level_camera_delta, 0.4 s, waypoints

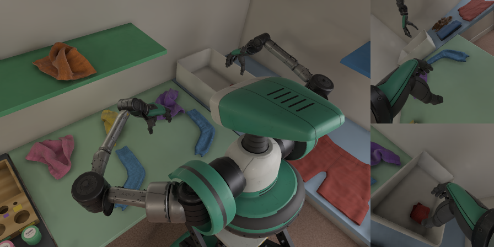R 330 818 1189, 4 100 -6, -66 8 75, 79, tips 15 0 124, 21 94 125, 4 94 125, -13 95 122, -27 93 108. L -31 861 799, 11 99 10, -74 15 -66, 80, tips 15 1 124, 21 -94 126, 4 -94 125, -13 -95 122, -27 -94 107. Base. Camera 1015, 6 72 69, 100 -9 0

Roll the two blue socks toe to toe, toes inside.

R500500500500500500499t500500500i500499500m500499500r500500500l500502499 L500500500500500500499t500500500i500500500m500500500r500500500l500498500 B493500480
